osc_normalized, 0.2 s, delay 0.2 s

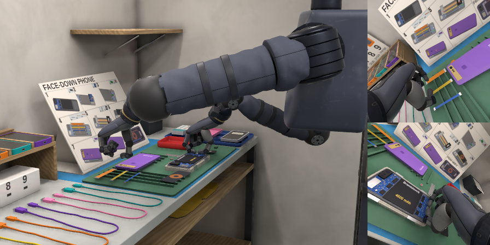R 428 -262 868, 3 0 -100, 99 -14 3, 0, tips 18 35 106, 20 55 107, 7 45 62, -10 43 56, -22 42 51. L 595 9 914, 0 0 -100, -99 15 0, 11, tips 18 -28 106, 18 -65 107, 6 -43 74, -10 -40 66, -21 -39 59. Base. Camera 54 1215 1291, 27 -94 -20, -96 -27 0

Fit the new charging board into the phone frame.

[0.000, 0.000, 0.000, 0.000, 0.000, 0.000, 0.95, -0.001, -0.026, 0.007, -0.003, 0.025, 0.007, 0.000, 0.000, 0.000, 0.000, 0.000, 0.000, 0.000, 0.000, 0.000, 0.000, 0.000, 0.000, 0.000, 0.000, 0.000, 0.77, 0.000, 0.000, 0.000, 0.000, 0.000, 0.000, 0.000, 0.000, 0.000, 0.000, 0.000, 0.000, 0.000, 0.000, 0.000, 0.000, 0.000, 0.000]
